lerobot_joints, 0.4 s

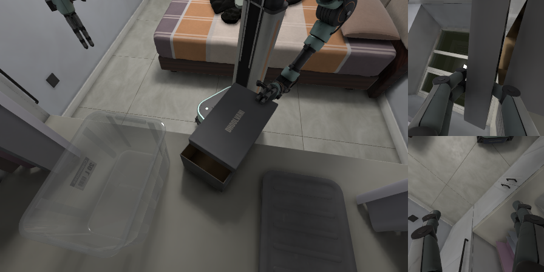R joints 58 0 58 0 -115 -90, 656 -238 314, 0 0 -100, 0 100 0, 126, tips 0 -75 146, 12 74 147, -12 74 147. L joints -52 11 87 25 74 -4, 217 361 167, 92 23 31, 31 1 -95, 0, tips 0 7 144, 12 -8 146, -12 -7 147. Torso joints 693. Camera 659 648 731, -27 -44 -86, -82 57 -3
{"right_j1.pos": 57.7, "right_j2.pos": 0.0, "right_j3.pos": 57.5, "right_j4.pos": -0.1, "right_j5.pos": -115.3, "right_j6.pos": -90.0, "right_grip.pos": 100, "right_thumb_x.pos": 0.0, "right_thumb_y.pos": -74.9, "right_thumb_z.pos": 145.6, "right_index_x.pos": 11.5, "right_index_y.pos": 73.6, "right_index_z.pos": 146.7, "right_middle_x.pos": -11.5, "right_middle_y.pos": 73.6, "right_middle_z.pos": 146.7, "left_j1.pos": -51.7, "left_j2.pos": 10.9, "left_j3.pos": 86.9, "left_j4.pos": 24.6, "left_j5.pos": 73.7, "left_j6.pos": -4.2, "left_grip.pos": 0, "left_thumb_x.pos": 0.0, "left_thumb_y.pos": 6.6, "left_thumb_z.pos": 143.6, "left_index_x.pos": 11.5, "left_index_y.pos": -7.6, "left_index_z.pos": 146.0, "left_middle_x.pos": -11.5, "left_middle_y.pos": -7.3, "left_middle_z.pos": 146.9, "t1.pos": 693.5}

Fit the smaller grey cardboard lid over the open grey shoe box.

{"right_j1.pos": 57.7, "right_j2.pos": 0.0, "right_j3.pos": 57.5, "right_j4.pos": -0.1, "right_j5.pos": -115.3, "right_j6.pos": -90.0, "right_grip.pos": 100, "right_thumb_x.pos": 0.0, "right_thumb_y.pos": -74.9, "right_thumb_z.pos": 145.6, "right_index_x.pos": 11.5, "right_index_y.pos": 73.6, "right_index_z.pos": 146.8, "right_middle_x.pos": -11.5, "right_middle_y.pos": 73.6, "right_middle_z.pos": 146.8, "left_j1.pos": -47.8, "left_j2.pos": 9.5, "left_j3.pos": 79.1, "left_j4.pos": 22.8, "left_j5.pos": 76.9, "left_j6.pos": -1.6, "left_grip.pos": 0, "left_thumb_x.pos": 0.0, "left_thumb_y.pos": -7.4, "left_thumb_z.pos": 137.1, "left_index_x.pos": 11.5, "left_index_y.pos": 8.3, "left_index_z.pos": 138.0, "left_middle_x.pos": -11.5, "left_middle_y.pos": 10.4, "left_middle_z.pos": 137.6, "t1.pos": 693.5}
